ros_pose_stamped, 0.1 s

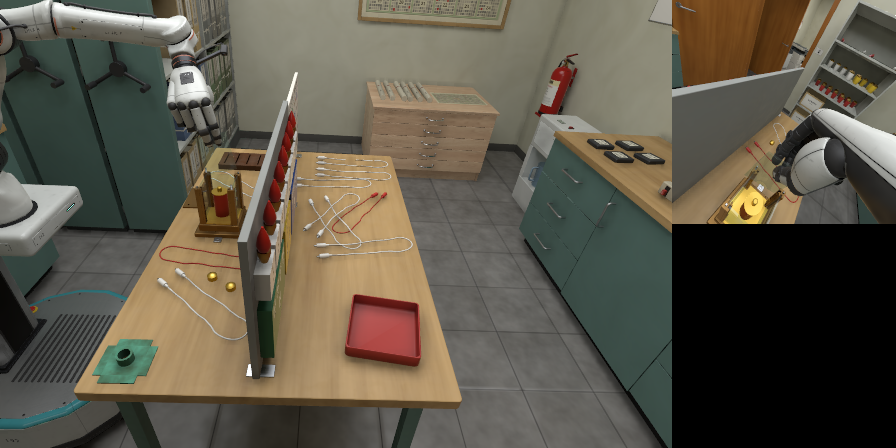R 697 46 307, 19 -4 -98, 21 -97 8, 0, tips 22 56 176, 34 76 178, 9 76 178, -15 61 79, -31 59 72. Base. Camera 993 -990 753, 5 82 -57, 100 -2 6
pose: {position: {x: 0.6969, y: 0.0463, z: 0.3074}, orientation: {x: 0.989, y: 0.110, z: 0.092, w: 0.030}}
gripper: {position: 0.0000}
thumb: {thumb_x: 0.0216, thumb_y: 0.0555, thumb_z: 0.1762}
index: {index_x: 0.0339, index_y: 0.0758, index_z: 0.1781}
middle: {middle_x: 0.0091, middle_y: 0.0760, middle_z: 0.1777}
ring: {ring_x: -0.0147, ring_y: 0.0608, ring_z: 0.0795}
little: {little_x: -0.0313, little_y: 0.0594, little_z: 0.0724}
base: {forward: 0.0000, left: 0.0000, turn_left: 0.000}

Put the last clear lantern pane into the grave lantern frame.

pose: {position: {x: 0.6922, y: 0.0183, z: 0.2924}, orientation: {x: 0.992, y: 0.072, z: 0.094, w: 0.037}}
thumb: {thumb_x: 0.0227, thumb_y: 0.0689, thumb_z: 0.1719}
index: {index_x: 0.0317, index_y: 0.0695, index_z: 0.1755}
middle: {middle_x: 0.0085, middle_y: 0.0693, middle_z: 0.1745}
ring: {ring_x: -0.0151, ring_y: 0.0613, ring_z: 0.0790}
little: {little_x: -0.0307, little_y: 0.0593, little_z: 0.0725}
base: {forward: 0.0001, left: 0.0001, turn_left: 0.000}
